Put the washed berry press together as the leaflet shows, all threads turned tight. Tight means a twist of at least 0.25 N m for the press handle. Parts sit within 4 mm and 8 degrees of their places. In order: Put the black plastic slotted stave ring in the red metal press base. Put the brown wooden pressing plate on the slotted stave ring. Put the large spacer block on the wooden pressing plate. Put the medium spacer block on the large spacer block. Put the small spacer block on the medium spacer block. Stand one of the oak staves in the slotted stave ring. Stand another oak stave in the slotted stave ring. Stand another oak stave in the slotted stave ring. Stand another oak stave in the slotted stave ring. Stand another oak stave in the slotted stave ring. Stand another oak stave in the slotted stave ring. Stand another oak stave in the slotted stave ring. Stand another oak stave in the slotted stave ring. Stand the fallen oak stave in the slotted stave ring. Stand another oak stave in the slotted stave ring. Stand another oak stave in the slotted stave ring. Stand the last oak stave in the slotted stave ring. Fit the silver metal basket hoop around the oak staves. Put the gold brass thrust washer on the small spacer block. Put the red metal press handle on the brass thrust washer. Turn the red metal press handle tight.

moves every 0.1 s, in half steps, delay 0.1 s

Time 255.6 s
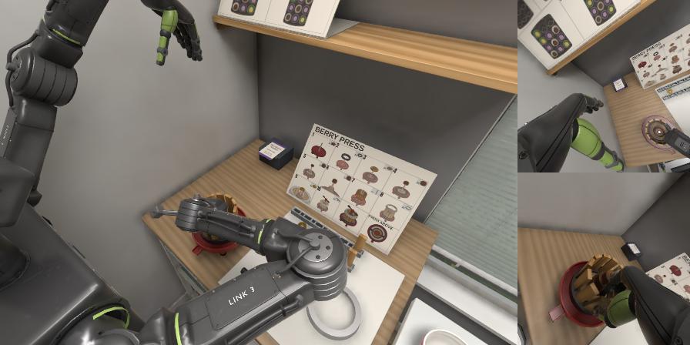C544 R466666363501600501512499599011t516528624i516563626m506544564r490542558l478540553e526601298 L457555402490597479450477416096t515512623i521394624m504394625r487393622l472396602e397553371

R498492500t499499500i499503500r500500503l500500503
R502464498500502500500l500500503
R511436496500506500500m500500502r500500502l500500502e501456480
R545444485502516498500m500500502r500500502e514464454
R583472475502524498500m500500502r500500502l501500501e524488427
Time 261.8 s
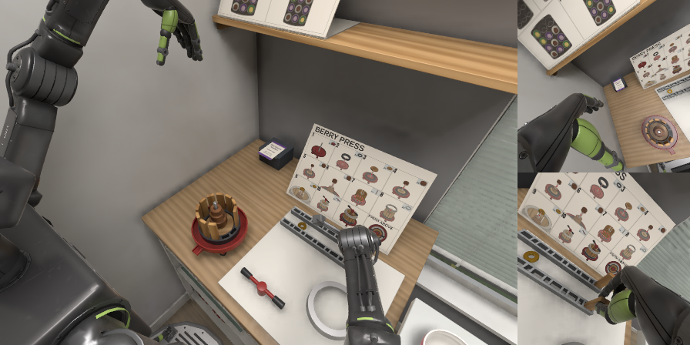C544 R569675345500600500566500575000t515535624i516555626m507544567r490540559l479539554e534609254 L457555402489597479450477416096t515512623i521394624m504394625r487393622l472396602e397553371

R467418501498484498500m500500497l500501498
R441422503496470497500
R416438507496464497500m500501498r500501499l500501499
R399450512496464497500
R393458513496466497500
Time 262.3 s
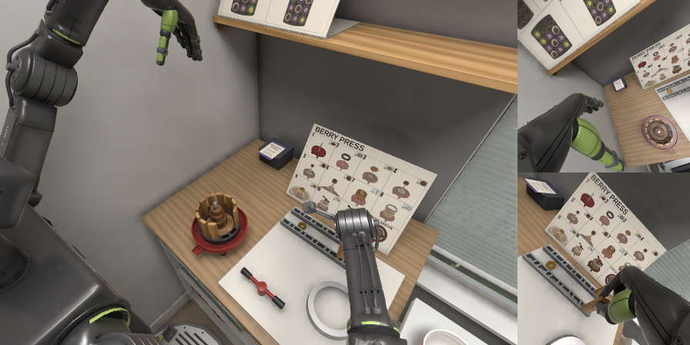C544 R558657346502600499551500586000t515535624i516555626m507544564r490541557l478540551e533604250 L457555402489597479450477416096t515512623i521394624m504394625r487393622l472396602e397553371

R394458517498466498500r499501499l500501500e499480506
R394456519500468500500
R394454519500470500500
R394456519498470502500
R396454520498470502500
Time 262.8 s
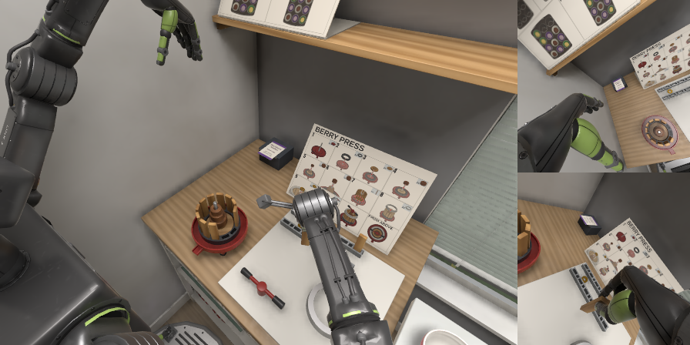C544 R531646350504600499523500597000t515535624i516555626m507545563r490542556l478542551e532599252 L457555402490597479450477416096t515512623i521394624m504394625r487393622l472396602e397553371

R395454521500470502500e498468538
R395456521500470500500
R395456521500470500500
R395460523500468502500
R393466525499466504500
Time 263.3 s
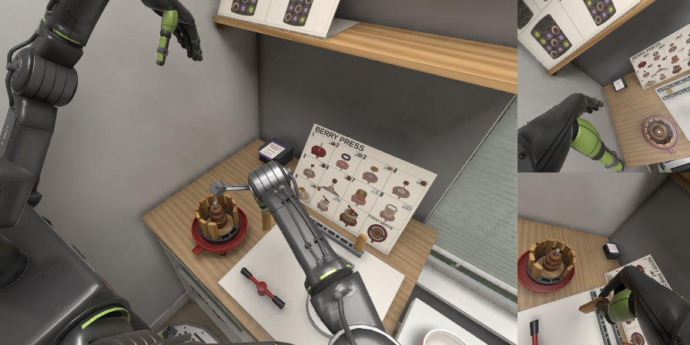C544 R503634356505600499495501600000t515535624i516555626m507545563r490542556l478542551e532591263 L457555402489597479450477416096t515512623i521394624m504394625r487393622l472396602e397553371

R395478525499466504500e487476567
R403506525500466502500e487486565
R415534523500466502500e492506562
R443562513499472504500e499528544
R473578504500484502500e506540523
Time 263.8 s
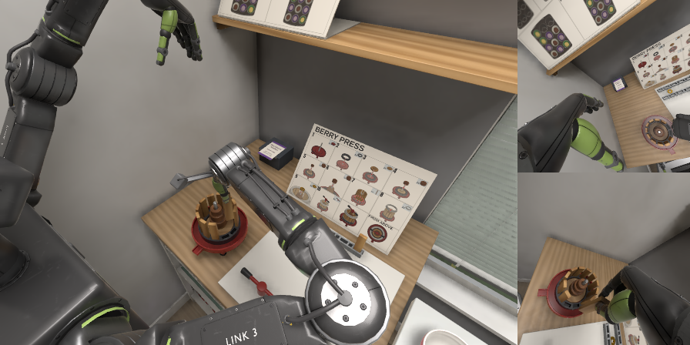C544 R477633363503600499464502593000t515535624i516555626m507545563r490542556l478542551e529587280 L457555402490597479450477416096t515512623i521394624m504394625r487393622l472396602e397553371

R492582499e508540511
R496572497502498500500e507534507
R498560498e506526503
R498546500
R498526500500500500500t502511497r500501500
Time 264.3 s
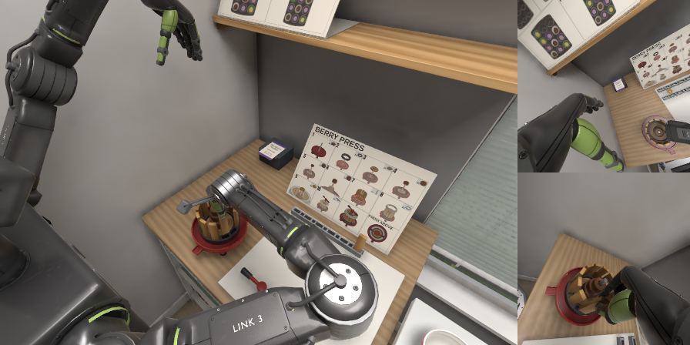C544 R474653364502600499457501590000t515535624i516555626m507545563r490542556l478542551e530596284 L457555402490597479450477416096t515512623i521394624m504394625r487393622l472396602e397553371

hold
hold
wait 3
R498498498
hold
hold
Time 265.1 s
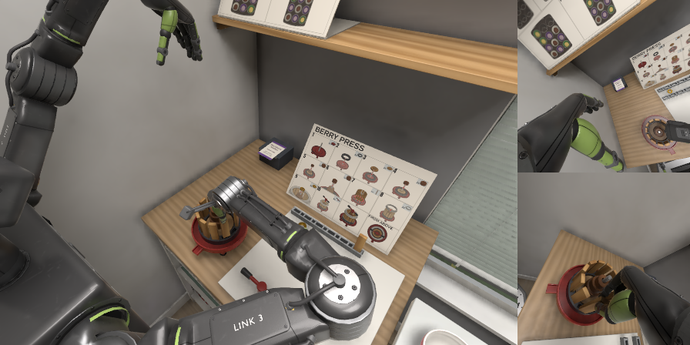C544 R474657364502600499457501590000t515535624i516555626m507545563r490543556l478542551e531598284 L457555402490597479450477416096t515512623i521394624m504394625r487393622l472396602e397553371

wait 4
R496502499504502501500
R494506499508504501500
R492506497510506502500
R492506497508506501500
R494506497
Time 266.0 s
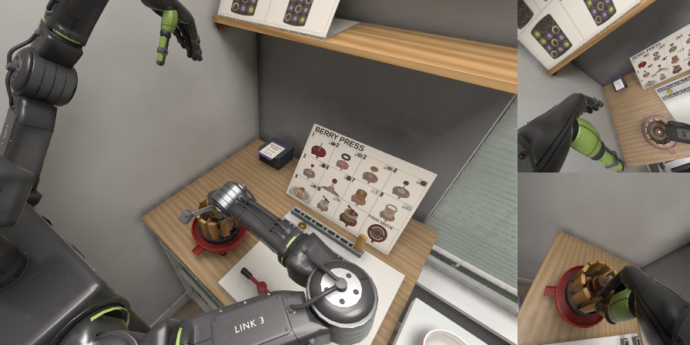C544 R473658364501600503458498591000t515535624i516555626m507545563r490543556l478542551e531599283 L457555402490597479450477416096t515512623i521394624m504394625r487393622l472396602e397553371

R496504497502500500500
R498504500
R498506500
R498506500
R496506499
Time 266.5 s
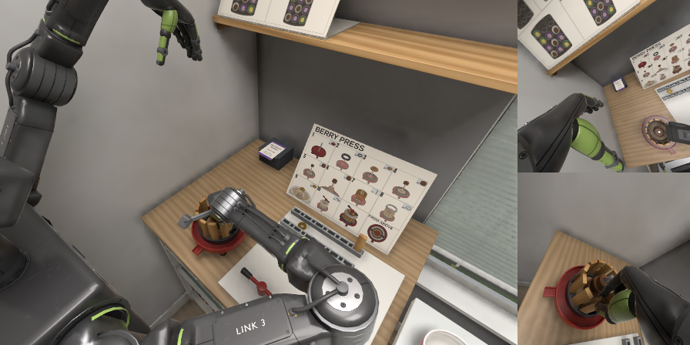C544 R473660364501600506460495592000t515535624i516555626m507545563r490543556l478542551e532601282 L457555402490597479450477416096t515512623i521394624m504394625r487393622l472396602e397553371

R496510499t503512496
R498514498
R498514498
R498512500
R496510499
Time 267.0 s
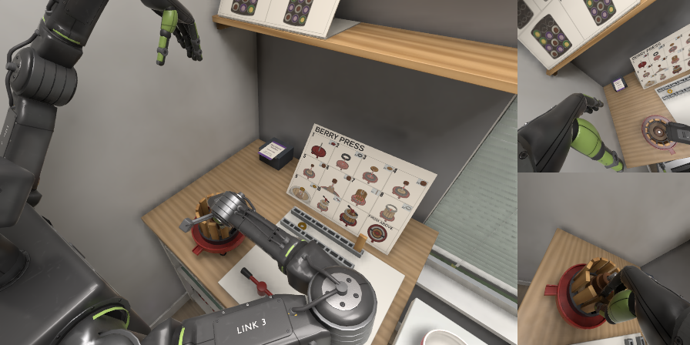C544 R473663364501600506460495592000t516535624i516555626m507545563r490543556l478542551e532603283 L457555402490597479450477416096t515512623i521394624m504394625r487393622l472396602e397553371

R498508500
hold
hold
hold
hold
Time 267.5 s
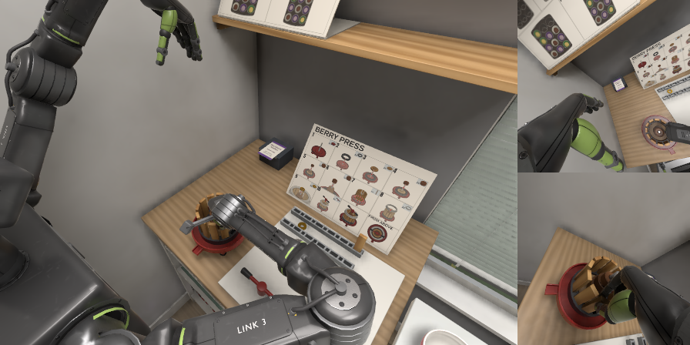C544 R473665364501600506460495591000t516535624i516555626m507545563r490543556l478542551e532604283 L457555402490597479450477416096t515512623i521394624m504394625r487393622l472396602e397553371

R498500500
R498498498t501508498i502491497
Rt500503499i500497499
Rt500499500i500501500
Rt500497500i499503500
Rt500495500i499505500
Rt500492500i499510499m500498503r500498503l501498502
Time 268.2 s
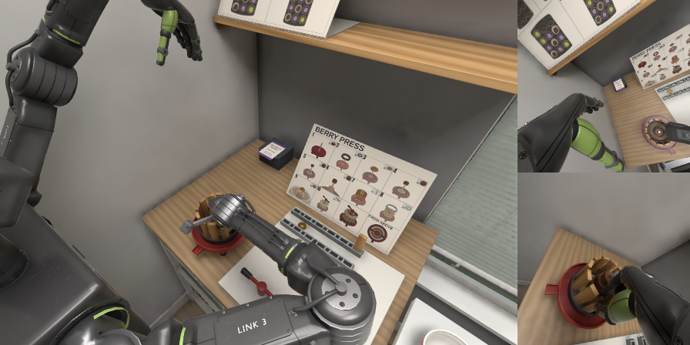C544 R473665364501600506460495592003t516533624i516557626m507545563r490543556l478542551e532604283 L457555402489597479450477416096t515512623i521394624m504394625r487393622l472396602e397553371

Rt499496500i499507499m500497505r500497504l500499503
Rt499500500m500500506r500498506l501498505
R496492499t500499500i500503500m500500505l500500504
R498464500500504500500t500499500l500500502
R506440499500508500500t500498500m500500502r500500502l500500502
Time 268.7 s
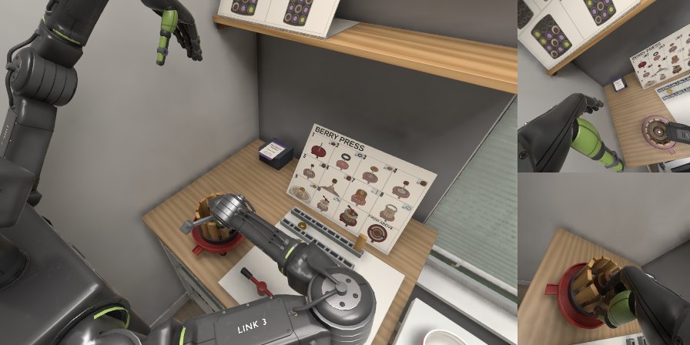C544 R473665364501600506460495592012t515528624i515566625m507543569r490540562l478540556e532604283 L457555402490597479450477416096t515512623i521394624m504394625r487393622l472396602e397553371

R537448498500518500500m500500502r500500502e503468470
R572470495498530500500m499500502r500500502
R594488495498534500500m499500502r500500502l501500501
R602498494498532500500m500501502l501500501
R607504493498530500500
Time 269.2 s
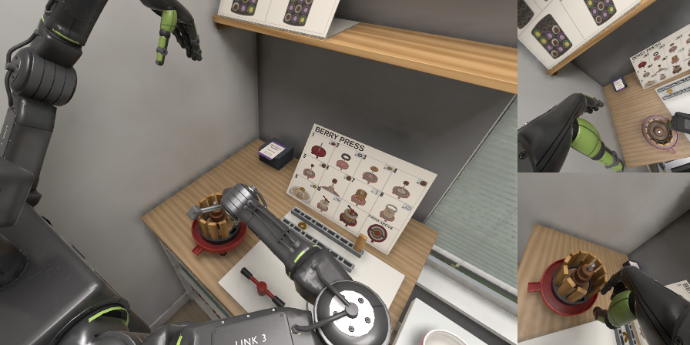C544 R486655363502600505479495598014t515526624i515568625m506543573r490540565l478540558e533599274 L457555402490597479450477416096t515512623i521394624m504394625r487393622l472396602e397553371

R606504495498528500500
R604502495498528500500
R602502494500528500500e501504470
R605502493500528500500e500502476
R605500493498528500500e500504486
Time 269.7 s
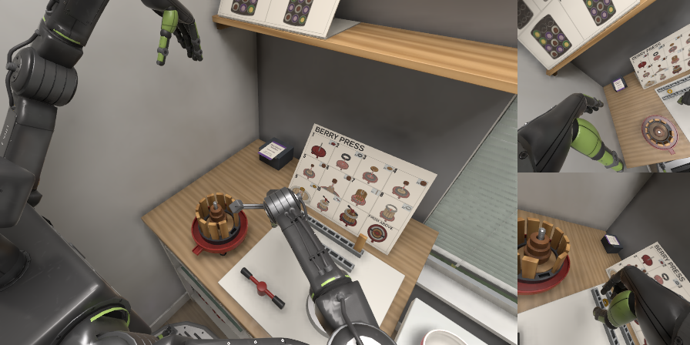C544 R516656362502600503506497600015t515526624i515568625m507544574r490540566l479540559e534602263 L457555402489597479450477416096t515512623i521394624m504394625r487393622l472396602e397553371

R605500493498528500500e500502490
R604498495500528500500
R605498493500528500500
R603496492498528500500
R603498492498528500500
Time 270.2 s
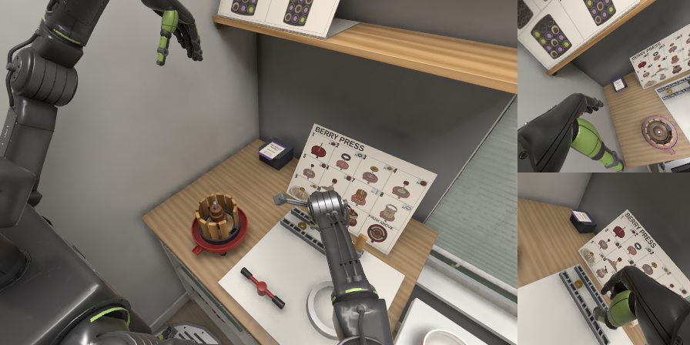C544 R545657360501600502532498595015t515526624i515568625m507544574r490540566l479540559e534603260 L457555402489597479450477416096t515512623i521394624m504394625r487393622l472396602e397553371

R600500494500528500500
R594502493500528500500
R584504493500528500500e499496528
R570512493498528500500
R556520495498526500500
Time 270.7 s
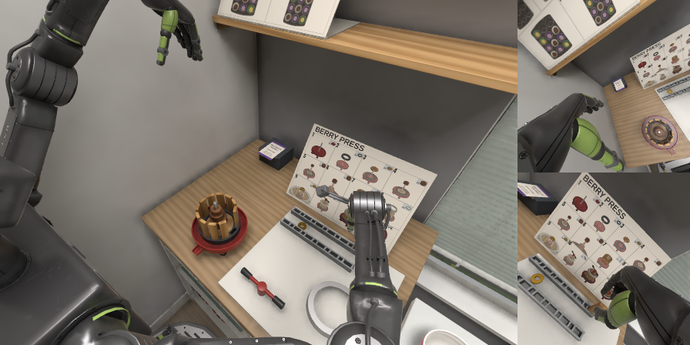C544 R572658357499600500555500583015t515526624i515568625m507544574r490540566l479540559e534603265 L457555402489597479450477416096t515512623i521394624m504394625r487393622l472396602e397553371

R529534497500518500500
R508536499500510498500
R498522500
R496506499
hold
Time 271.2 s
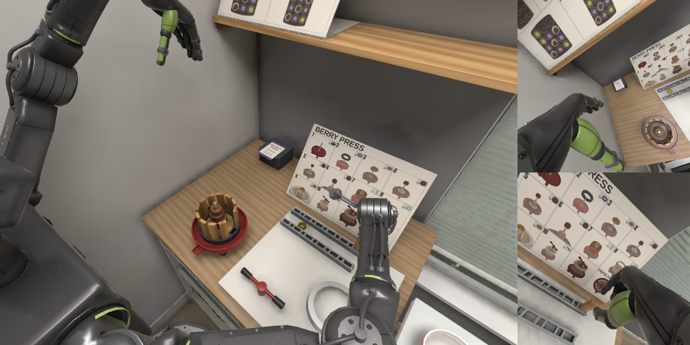C544 R580666357499600500567501575015t515526624i515568625m507544574r490540566l479540559e534606269 L457555402489597479450477416096t515512623i521394624m504394625r487393622l472396602e397553371

hold
R496496499
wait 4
R496496499
hold
R496496499
hold
hold
R498510500500498500500
R500526500502496500500
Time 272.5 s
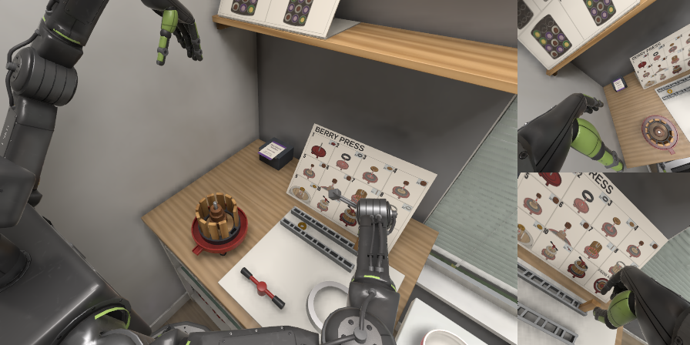C544 R580666357500600500566500575015t515526624i515568625m507544574r490540566l479540559e534606269 L457555402489597479450477416096t515512623i521394624m504394625r487393622l472396602e397553371

R500534500
R500530498
R496526499
R496520499
R496510499
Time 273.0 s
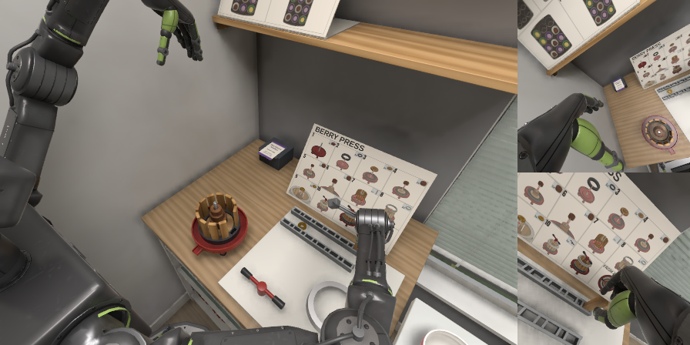C544 R580674357499600501565500576015t515526624i515568625m507544574r490540566l479540559e534610270 L457555402489597479450477416096t515512623i521394624m504394625r487393622l472396602e397553371

R496502499
hold
Rt500505500i500496500
hold
Rt500505500i500496500
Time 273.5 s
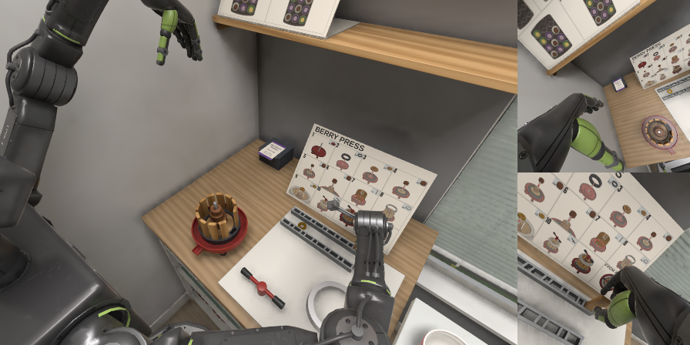C544 R580676357499600501565500576011t515529624i515566625m507544574r490540566l479540559e534610270 L457555402490597479450477416096t515512623i521394624m504394625r487393622l472396602e397553371

Rt500504500i500496500
Rt500504500i500496500
Rt500504500i501495500
Rt500504500i501495500
Rt500504500i501495500
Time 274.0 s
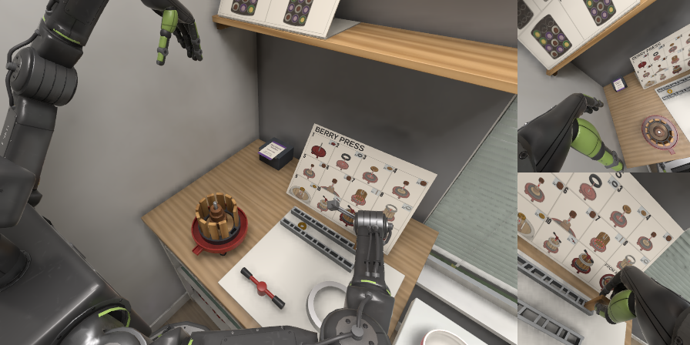C544 R580676357500600501565500576002t515535624i516559625m507544574r490540566l479540559e534610270 L457555402489597479450477416096t515512623i521394624m504394625r487393622l472396602e397553371

Rt500501500i500499500
Rt500505498i500495498m500500499r500500499
Rt501509497i501491497m500500497r500500497l500500498
Rt501511496i502489496
Rm500500497r500500497l501500497
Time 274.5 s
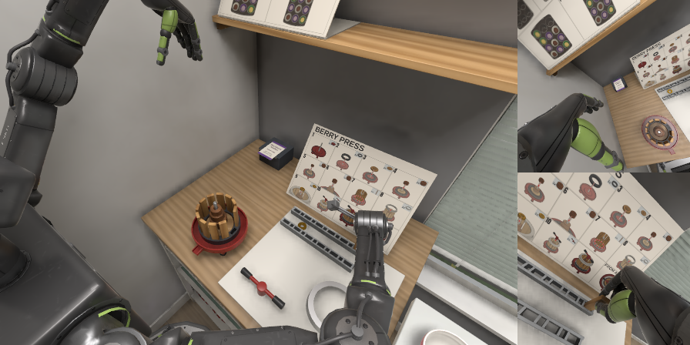C544 R580676357500600501565500576000t515536624i516557625m507544573r490540565l479540558e534610270 L457555402489597479450477416096t515512623i521394624m504394625r487393622l472396602e397553371

Rt501511496i502489496m500500497r500500497
Rm500500497l501501498
Rm500500497r500500497l500500498
hold
R496490499m500500497r500501497l500500498
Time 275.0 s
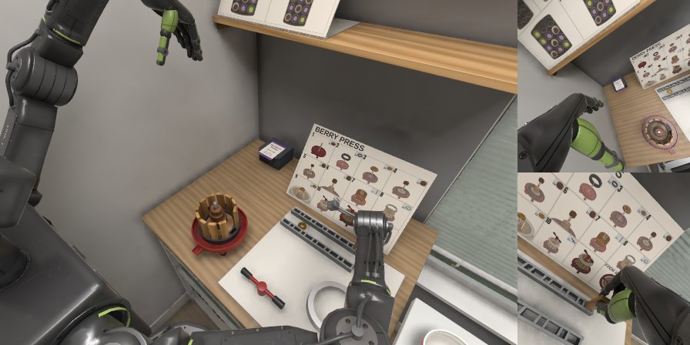C544 R580676357500600501565500576000t515537624i516557625m507544568r490540560l479540555e534610270 L457555402489597479450477416096t515512623i521394624m504394625r487393622l472396602e397553371

R496460499500498498500
R494426501500494498500m500500497r500501498l500501498e500472498
R477408502500480500500e498466488
R457408505498468500500
R438414510498462498500m500501499r500501499l500501499
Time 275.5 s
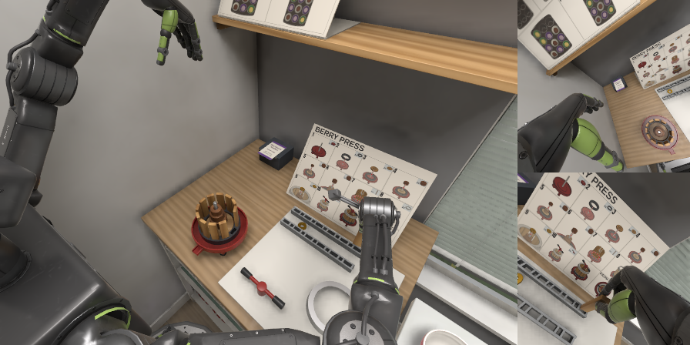C544 R579663357500600501560499580000t515537624i517557625m507544564r490541557l478541552e534605268 L457555402489597479450477416096t515512623i521394624m504394625r487393622l472396602e397553371

R423424512500462500500
R415432511500462500500
R411438512500462500500r499501499
R407442511500460500500e498480502
R403446511500460500500e497480504
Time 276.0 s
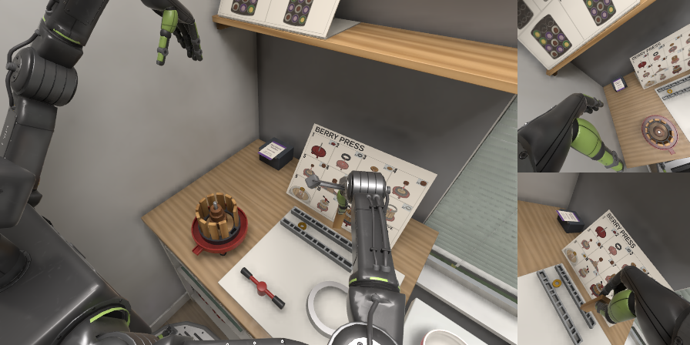C544 R557642361501600501525499597000t515537624i517557625m507545563r490542556l478542551e534600264 L457555402489597479450477416096t515512623i521394624m504394625r487393622l472396602e397553371

R401452510500462502500e497484506
R401456510500462502500
R401460510500462500500
R401464508500462500500
R401470508500462502500
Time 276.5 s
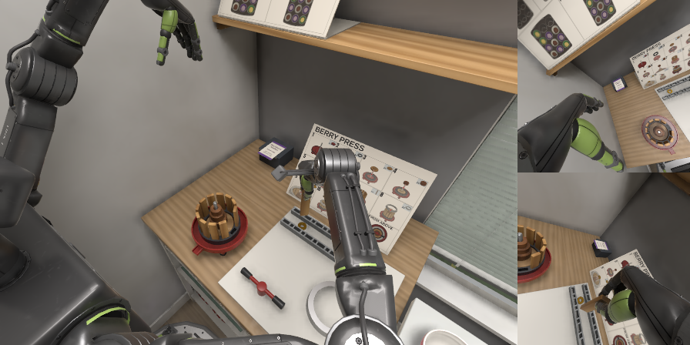C544 R533632364501600501492499600000t515537624i517557625m507545563r489543556l478542551e533596265 L457555402489597479450477416096t515512623i521394624m504394625r487393622l472396602e397553371

R401474508500460502500e496486528
R402480506500460500500
R404482505500462500500
R406490505500462502500
R410498506500462502500
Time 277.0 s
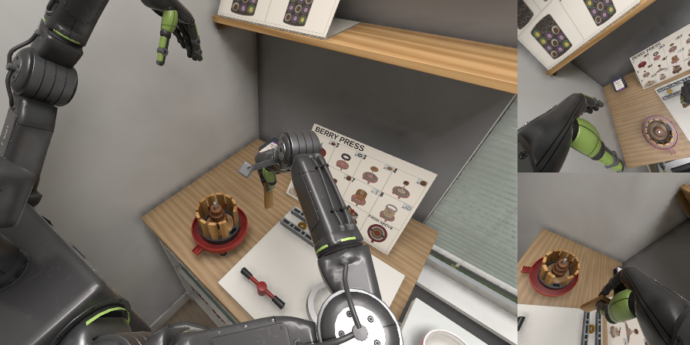C544 R505625366501600502454499589000t515537624i517557625m507545563r489543556l478542551e532593272 L457555402489597479450477416096t515512623i521394624m504394625r487393622l472396602e397553371

R414508504500462500500
R420518505500462500500e493504541
R428536505500462500500
R439554502500462502500
R457572501500470502500
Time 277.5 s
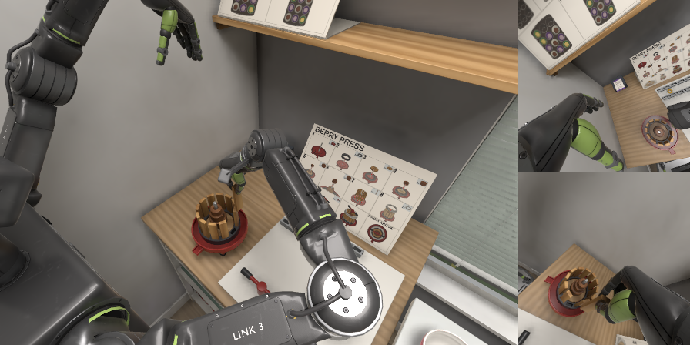C544 R484631367500600502426499567000t515537624i517557625m507545563r489543556l478542551e530594283 L457555402490597479450477416096t515512623i521394624m504394625r487393622l472396602e397553371

R478582500500480500500
R490580498500490500500t502511497e503538507
R496572497e502528502
R498558498 Le504500499
R496546497
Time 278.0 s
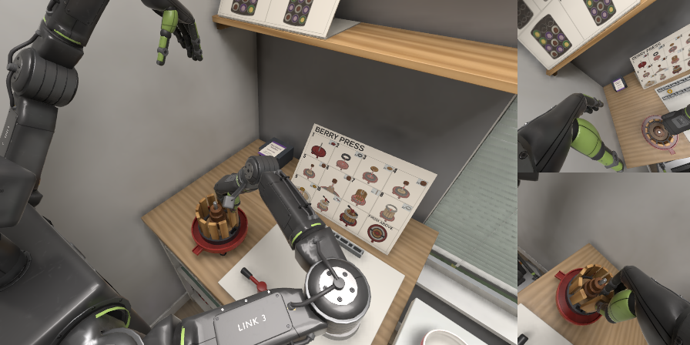C544 R480652368499600501417499556000t516537624i517557625m507545563r489543556l478542551e531604287 L457556402489597479450477417096t515512623i521394624m504394625r487393622l472396602e398553371

R496524499
R498508500
hold
hold
hold
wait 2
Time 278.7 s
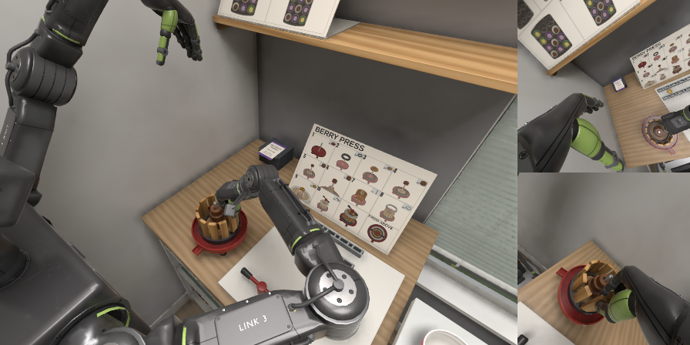C544 R480657368499600501418499557000t516537624i517557625m507545563r489543556l478542551e531607287 L457555402490597479450477416096t515512623i521394624m504394625r487393622l472396602e397553371

hold
hold
hold
hold
hold
R498500498
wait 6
R494502501502504500500
R489508502504506503500
R491510503504504503500
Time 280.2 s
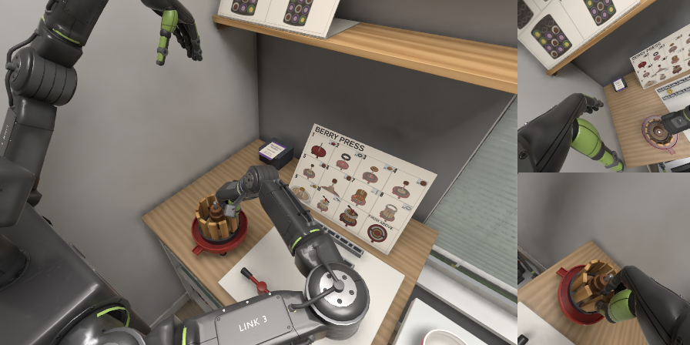C544 R480658368499600502418498558000t516537624i517557625m507545563r489543556l478542551e531607287 L457555402490597479450477416096t515512623i521394624m504394625r487393622l472396602e397553371

R498508502
R498504500
R498504498
R496506497
R498508500
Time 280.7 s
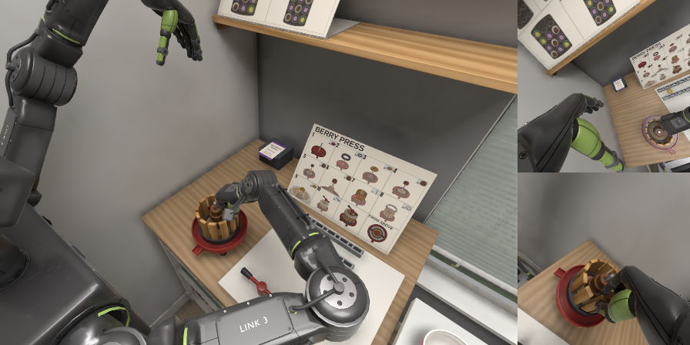C544 R479660368498600503419496559000t516537624i517557625m507545563r489543556l478542551e531609286 L457555402490597479450477416096t515512623i521394624m504394625r487393622l472396602e397553371

R498510500
R498512500
R496514499
R496514499
R498510500
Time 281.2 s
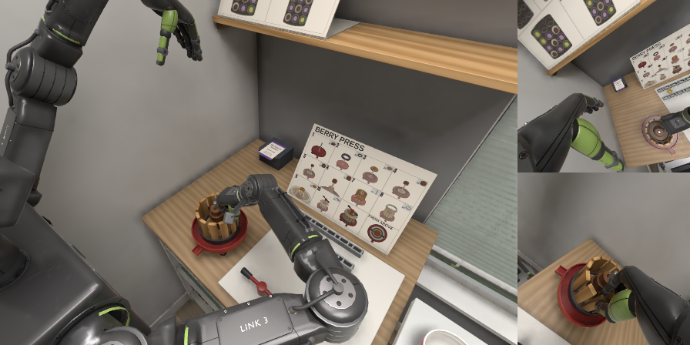C544 R479664368498600503419496559000t516537624i517557625m507545563r489543556l478542551e531611286 L457555402490597479450477416096t515512623i521394624m504394625r487393622l472396602e397553371

R498506498
hold
R496500499
hold
hold
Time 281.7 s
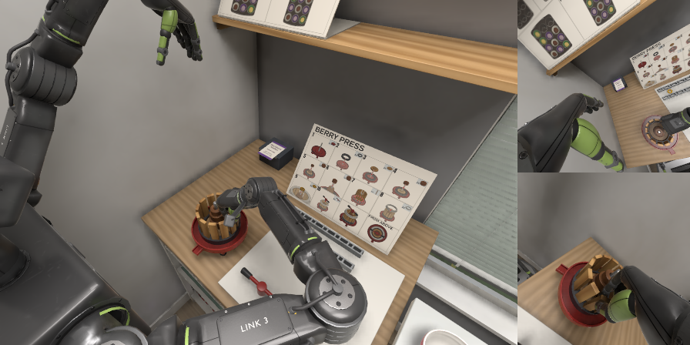C544 R479666368498600503419496559000t516537624i517557625m507545563r489543556l478542551e531612286 L457555402490597479450477416096t515512623i521394624m504394625r487393622l472396602e397553371

R498496498
Rt502509497i501492497
R498496500t500503499i500497499
R498496500t500499500i500501500
Rt500497500i500503500
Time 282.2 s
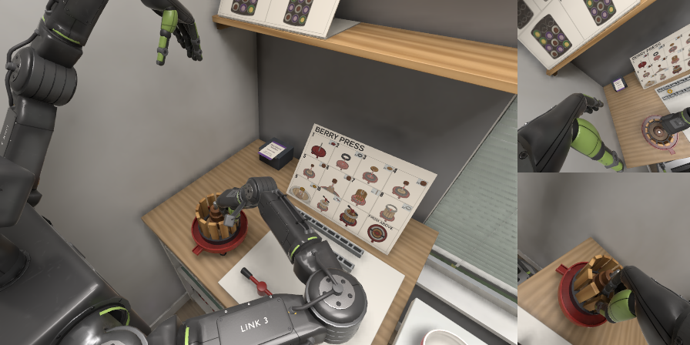C544 R479665368498600503419496559000t516537624i516557625m507545563r489543556l478542551e531612286 L457555402490597479450477416096t515512623i521394624m504394625r487393622l472396602e397553371

Rt500495500i500505500
Rt500493500i499506500m500498503r500500503l501498504
Rt500495500m500499504r500499503l500499503
Rm500499508r500498506l501498505
R498496500r500499503l500500503
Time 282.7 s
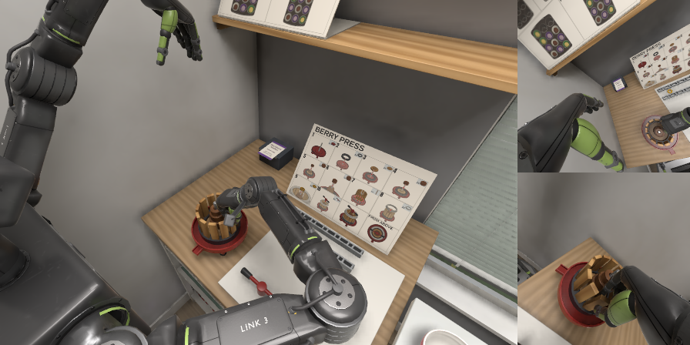C544 R479665368498600503419496559009t516530624i516564625m507544565r490542558l478540553e531612286 L457555402490597479450477416096t515512623i521394624m504394625r487393622l472396602e397553371

R496486499m499500503l500500503
R496474497m499500502r500500502l500500502
R496466497m500500502
R498466500m500500502r500500502l501500501
R498478500m500501502r500500502l501500501
